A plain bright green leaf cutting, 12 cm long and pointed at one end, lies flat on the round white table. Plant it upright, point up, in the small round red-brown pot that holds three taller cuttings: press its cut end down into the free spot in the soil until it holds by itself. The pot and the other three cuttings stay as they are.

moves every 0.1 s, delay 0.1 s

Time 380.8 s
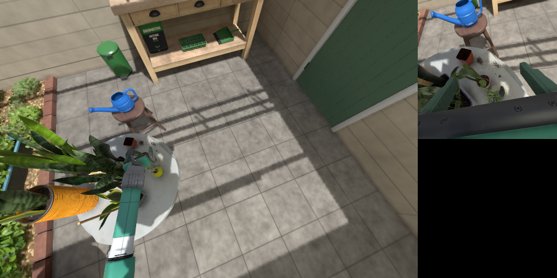C569 R407683304469565570591500541110e440623181

R499499502
R499500502
hold
R500500502
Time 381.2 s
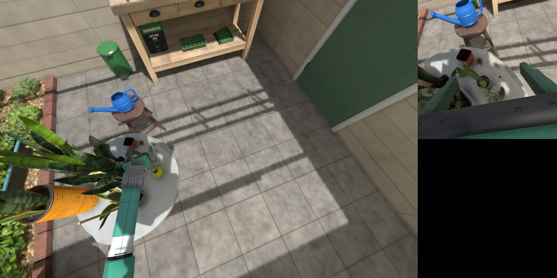C569 R407683305469565570591500541110e440623181

R500499502
R500499502
hold
R500500502
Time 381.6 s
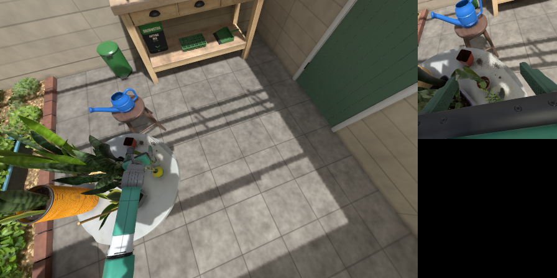C569 R407683306469565570591500541110e440623182

hold
hold
R499500500
hold
hold
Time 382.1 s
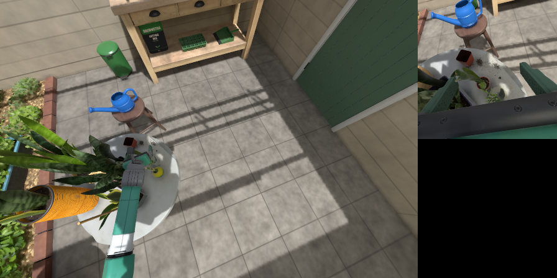C569 R407683306469565570591500541110e440623183

hold
hold
hold
R502498497501500501500
R504496493502500501500
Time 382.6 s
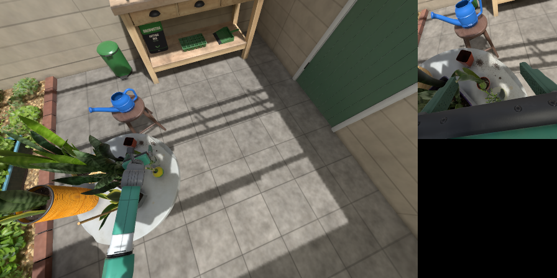C569 R406683306469565570591500541110e439623183

R506493491505498502500
R505490492508496504500
R507488493510495505500
R507487494511495506500
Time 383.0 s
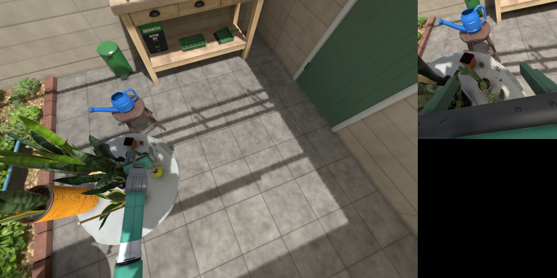C569 R409679302464557574590500544110e446627177

R509489499512494506500
R511492505512493507500
R509494509509495505500
R505496509505497503500
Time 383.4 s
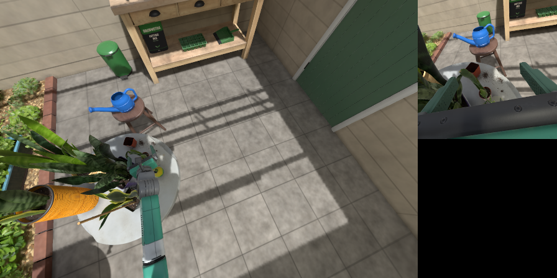C569 R413675303453541578586500552110e464637175

R500498506502498502500
R500500505501499501500e510503507
Re505502504
hold
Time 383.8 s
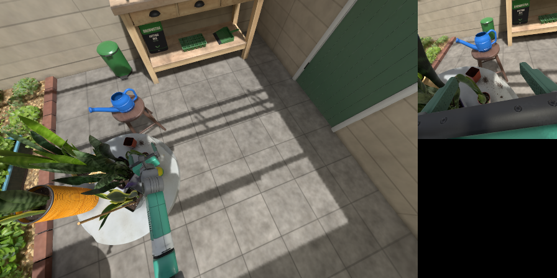C569 R413675305450538578584500554110e472640179

hold
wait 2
R500499501
R499499501
R499499502
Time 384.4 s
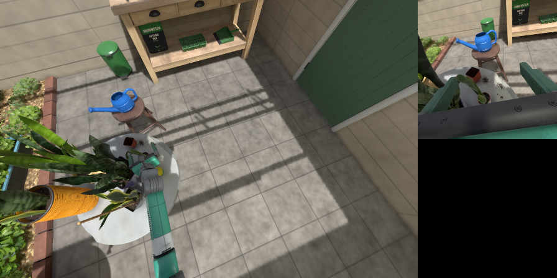C569 R413674305450537578584500554110e472640179

R498500501
R499499502
R499499501
R499499501
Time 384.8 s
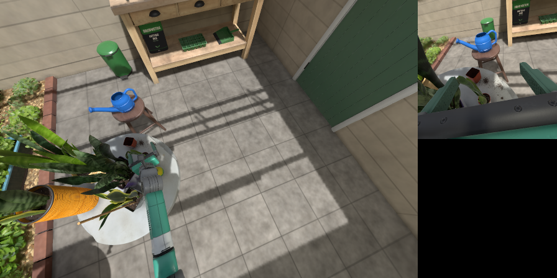C569 R412674306450537578584500553110e472640180

R498500501
R498500502
hold
R499499501
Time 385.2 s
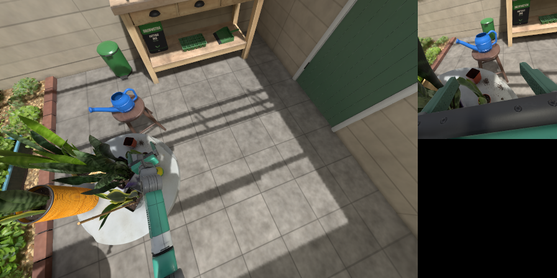C569 R412674307450537578585500553110e471640180

R499499501
hold
R499500501
R499500501
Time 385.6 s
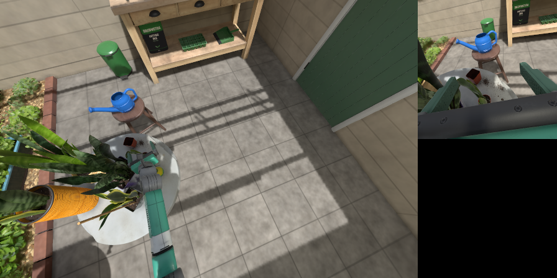C569 R411674307450537578584500553110e471640181

R499499502
R499500502
R499500501
R499500501
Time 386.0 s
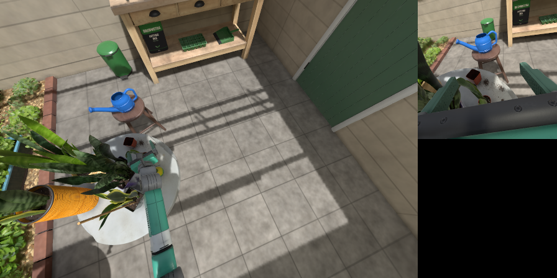C569 R411674308450538578584500554110e471640181

R499499501
R499499502
R499499501
hold
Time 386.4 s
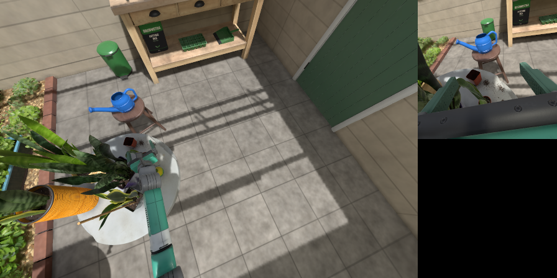C569 R410673308450537578584500554110e470640182

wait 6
R499500501
hold
R499500501
R499500500
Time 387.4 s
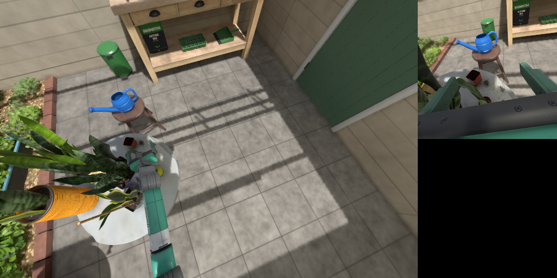C569 R410673309450537578585500553110e470639182

R499500501
R499500501
R499500501
R499500501
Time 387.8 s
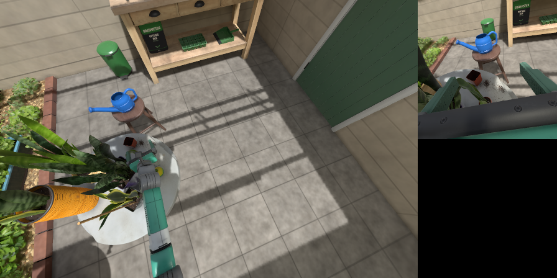C569 R410673309450537578584500554110e470639183

hold
R500500500499500499500
R500500500498500498500
R499500500497500498500
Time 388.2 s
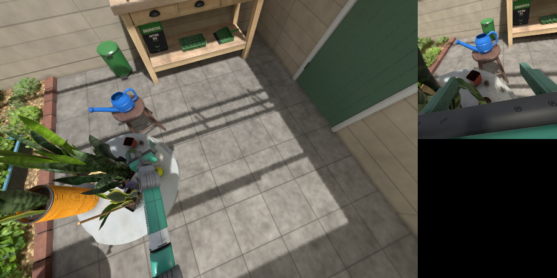C569 R410673309451538578584500553110e469639183

R500499500497500499500
R500500500497500498500
R500500500497500498500
R500500500497500498500
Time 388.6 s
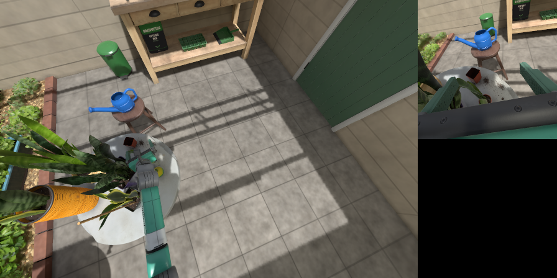C569 R410673309452543576584500554110e465638183

R500500500497500498500
R500500500497500498500
R500500500497500498500
hold
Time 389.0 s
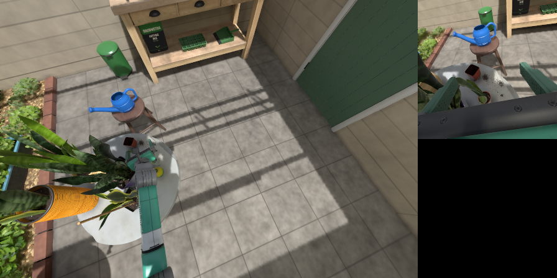C569 R410673309453547574584500554110e462637183

R500500500498500499500
hold
hold
hold
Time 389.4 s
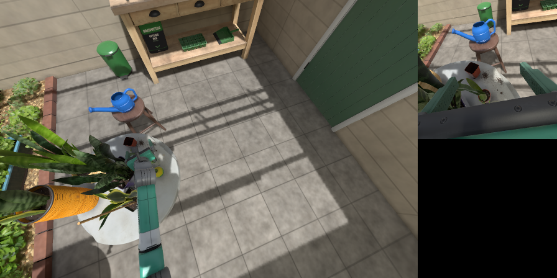C569 R410673309454550573584500554110e460636183

hold
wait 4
R502497500
R504494501499499499500e505502502
R502491501498496498500
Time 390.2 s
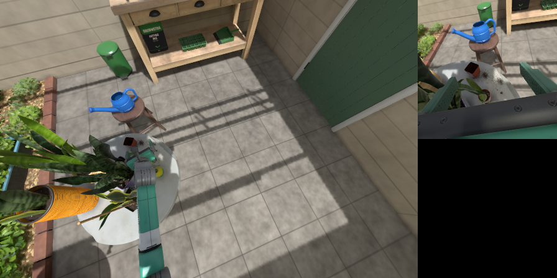C569 R410673309454550573584500554110e460636183

R498489501497493498500
R490490500496489497500
R486495500496487496500
R485499501496486496500
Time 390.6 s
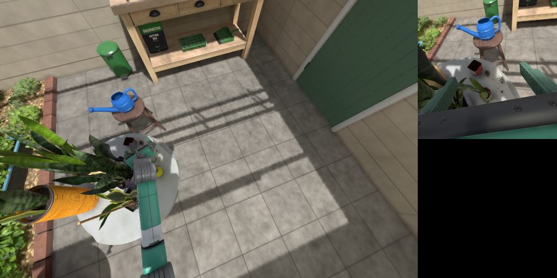C569 R409669309449555566579500561110e462637187

R484501500496487497500
R484503500497489497500
R485505499497490497500
R487505500497491498500
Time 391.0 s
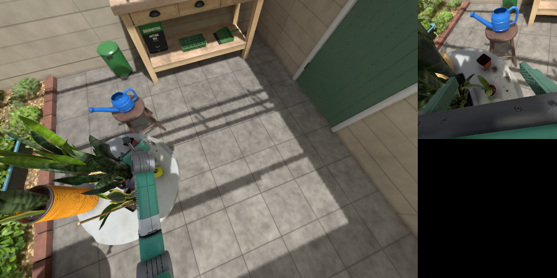C569 R402669310441561553566499575110e459635195

R490503501498493499500
R493502500499495499500e497497508
R495502499499497499500e500499505
hold
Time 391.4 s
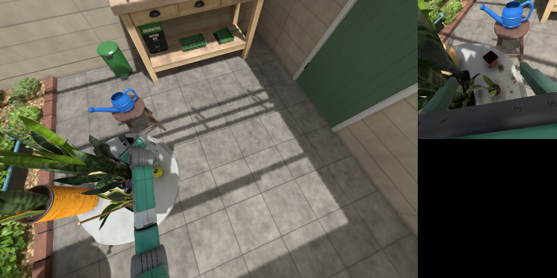C569 R398671310437563545559500581110e456633199

hold
hold
hold
R504501498500503500500
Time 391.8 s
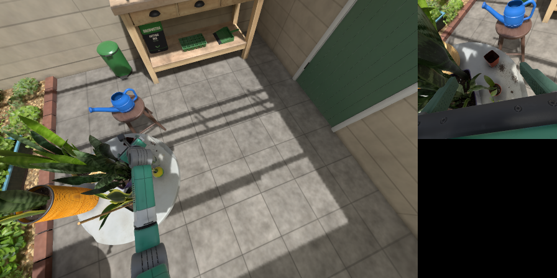C569 R397671310437564544557500582110e456633200

R508500495500507500500
R512500492500511499500
R514500491500514500500
R514500490500516500500
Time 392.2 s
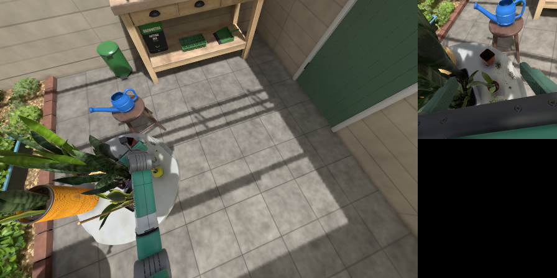C569 R401671307443565551566500575110e458635195

R515501490500518500500
R514502490500519500500e483491468
R514504490500519500500e469482466
R510507491500516500500e465477473
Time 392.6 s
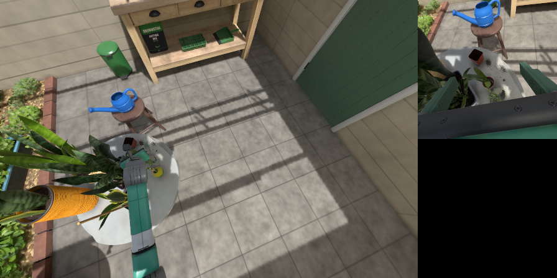C569 R407671303457564564583500555110e457634184

R507509495500512499500e467476482
R504506499500508499500e474481492
R501503502e481486499
R500501503500502499500e490492501
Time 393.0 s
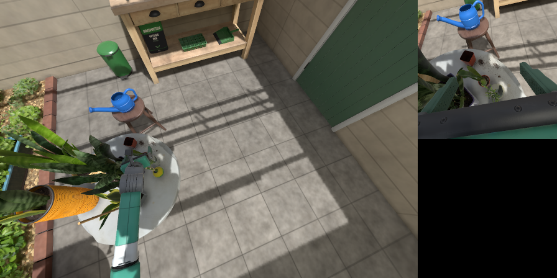C569 R410674301468564570591500542110e445626176

Re496497501
hold
hold
hold
Re496497500
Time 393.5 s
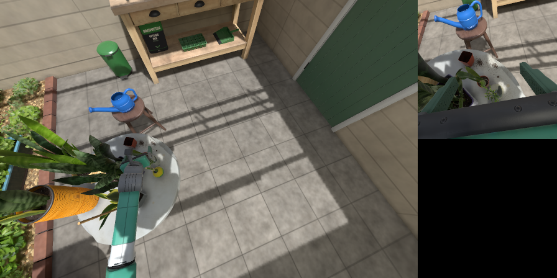C569 R410674302469564570591499541110e442624176

R500500501
R500499502e492494502
R501499503e491493502
R499499502e494495502
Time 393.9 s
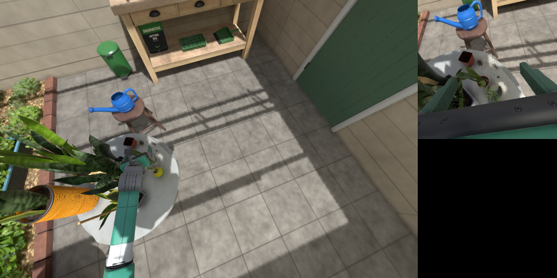C569 R410674302469564570591499541110e440623177

R500500502
R500500502
R500500502
R500500502
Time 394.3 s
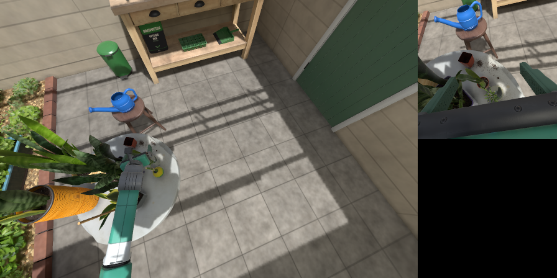C569 R410674303469564570591499541110e439622178

R500500502
R500499502
R500500502
hold
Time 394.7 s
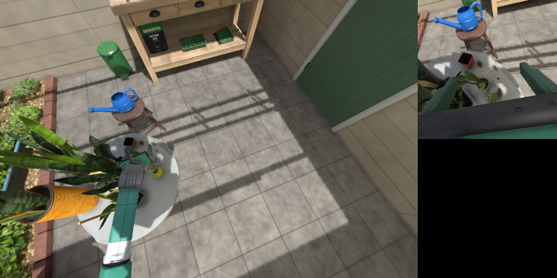C569 R410674304469564570591500541110e439622178

R499500502
R500500502
R500499502
R500499502
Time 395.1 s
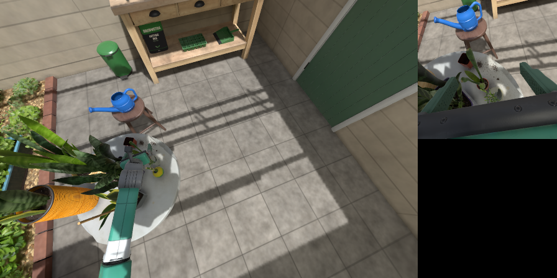C569 R409674305469564570591499541110e438621179

R500500502
hold
hold
hold
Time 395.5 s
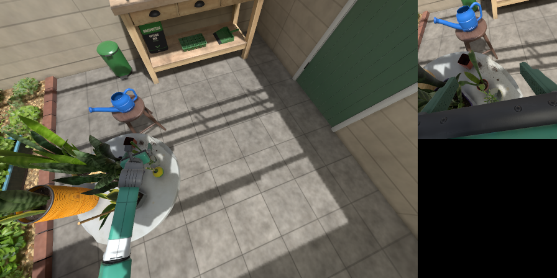C569 R409674306469564570591499541110e438621180

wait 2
R501495503500496500500
R502490506500490500490
R500490508500485500500
R495493507500482501483
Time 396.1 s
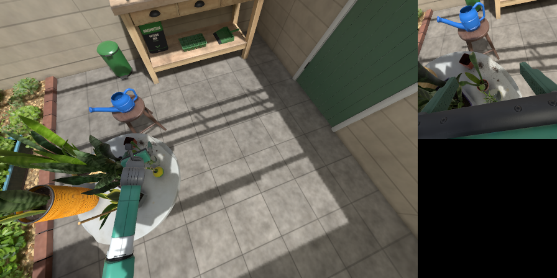C569 R410672307465564568588499547106e441624182

R492495506500481501500
R491496506500480500488
R491496506500480500500e514508527
R491495506500481500489e510504528
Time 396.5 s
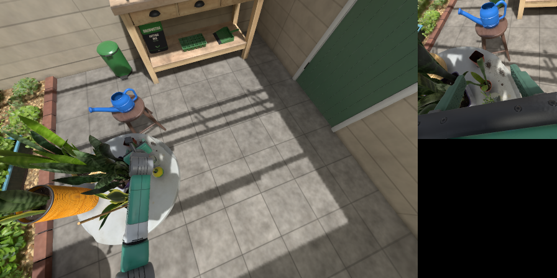C569 R408669309450564558575499566079e448629191

R492496505499481500500e505500529
R491496505499480501488
R492498506500480501500
R493501506500481501489
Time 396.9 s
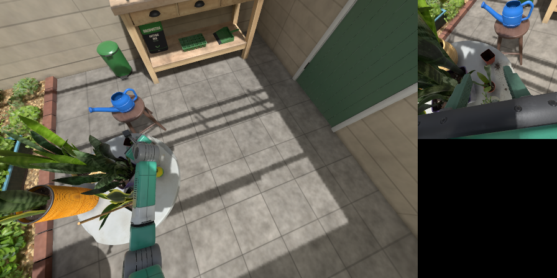C569 R404667312435565539551500586054e451630203

R493505507500481500500
R493508507500481500493
R493508507500484500500
R494508505500488500500
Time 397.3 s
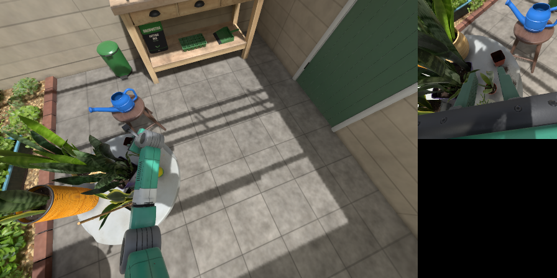C569 R400669315426565520526500597036e450625217

R494507503500493500500
R494506502500496500500
R496504500
hold
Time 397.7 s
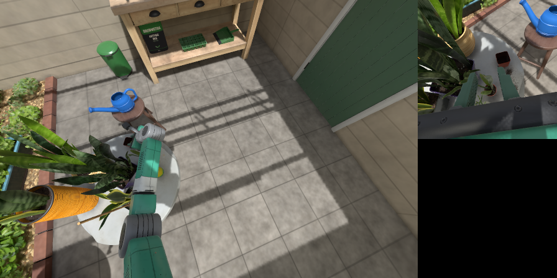C569 R398672316424564511513499599036e450621225

R500500500
hold
hold
R499502500500501500496
R497504500500500500492
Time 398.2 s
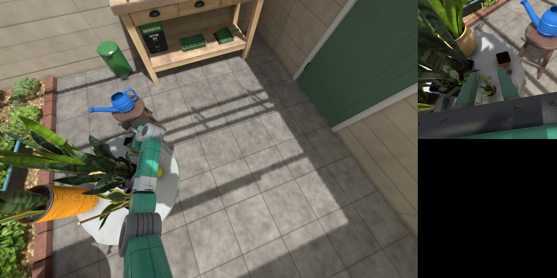C569 R397673316424564510513499599036e450621225

R496505499
R496505498500500500500
R497504494e503505495
R499502492
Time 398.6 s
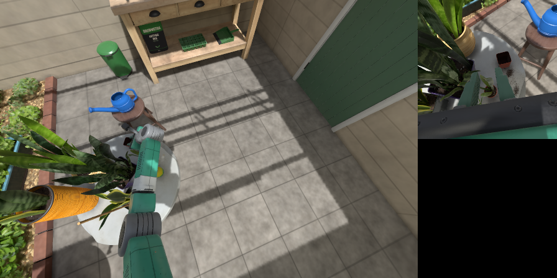C569 R396675316424564510513499599028e450621225

R500501491
R499500491
R499500491
R500501491
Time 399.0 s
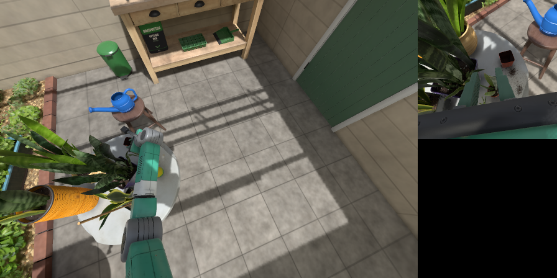C569 R395675313424565511513499599028e451623222

R501501491
R500500491
R500500492
R501502491
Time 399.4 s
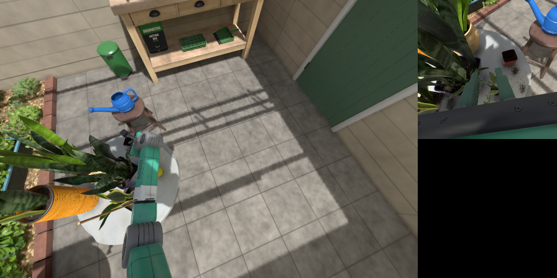C569 R396675309424564511513499599028e451625218

R502502492
R501502492
R500501492
R501502491
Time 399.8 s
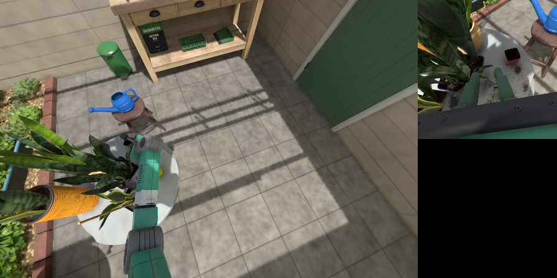C569 R396676305424564511513499599028e452627214

R501502493
R501501494
R500501496
R501501497e505503498
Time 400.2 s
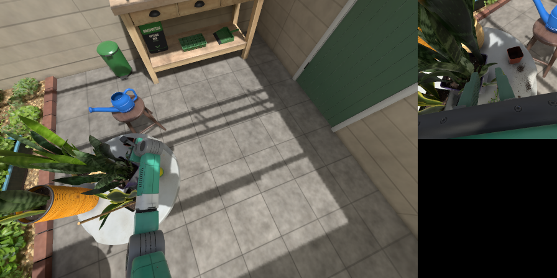C569 R396677302424564511513499599028e453629211

hold
hold
hold
R500500500500504500497
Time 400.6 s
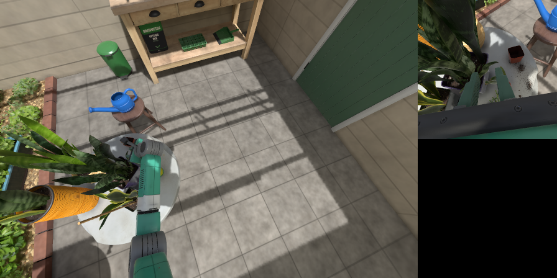C569 R397677301424564511513499599028e454630210

R501500501500509500500
R501500501500513500500
R502500502500516500500
R502500502500517500500
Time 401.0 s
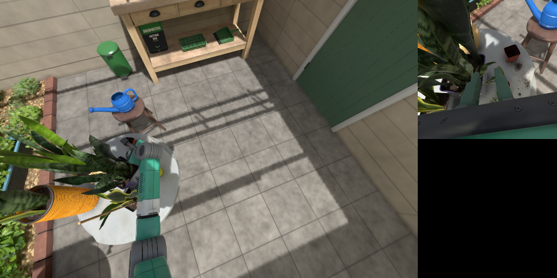C569 R397677302426565519524500597025e454631206

R502500502500517500500e504506480
R502500502500517500497
R503500502500517500496
R501500501500517500500
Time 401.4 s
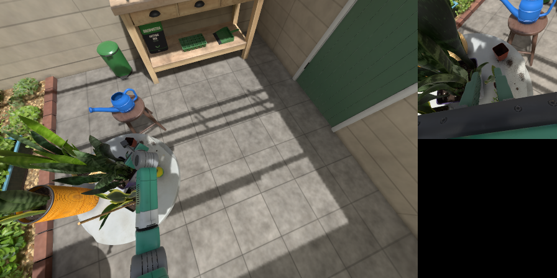C569 R398677303433565536548500588023e455633197

R501500502501517500500
R501501501500517500500
R500500501500516500500e488493484
R499500500500511500500
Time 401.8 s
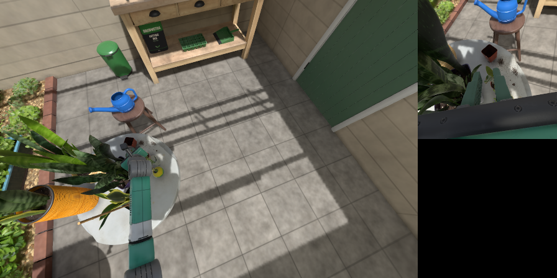C569 R398677303442564550565500576021e452631189

R499500499500505499497
R498500499
R496500499500501500500
R496500498
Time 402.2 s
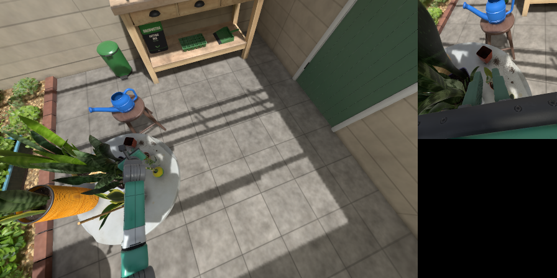C569 R398677303449565557575500567018e449630186

R496500498500502500500
R497500498
R496500498500501500500
R497500498500501500500
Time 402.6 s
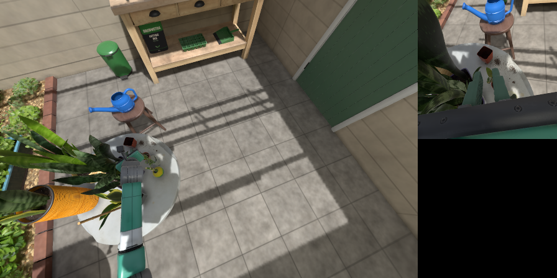C569 R396677302450564558576500565018e447629185

R496500498500502500500
R496500498
R496500498500501500500
R498500499500501500500
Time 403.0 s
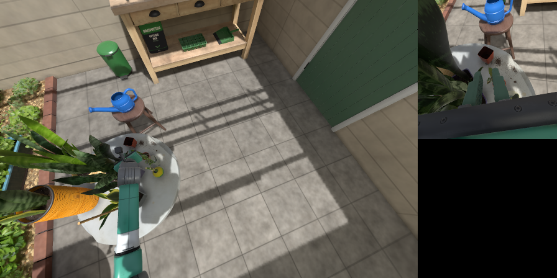C569 R395677302451564559577500563018e446628184

R498500499500501500500
R498500499500501500500
hold
R499500499
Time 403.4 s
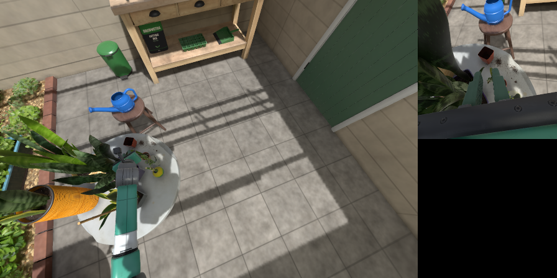C569 R394677301452564560578500562018e445627183

hold
hold
R501500501
hold
R503500502
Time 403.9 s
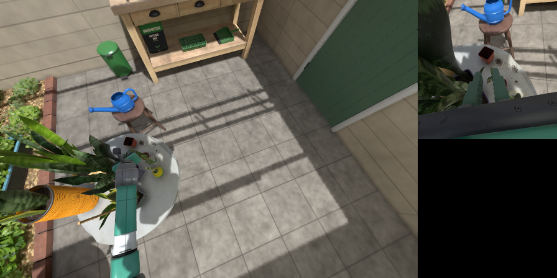C569 R394677301452564560578500562018e445627183

R503500502
R504500503
R503500502
R504500502
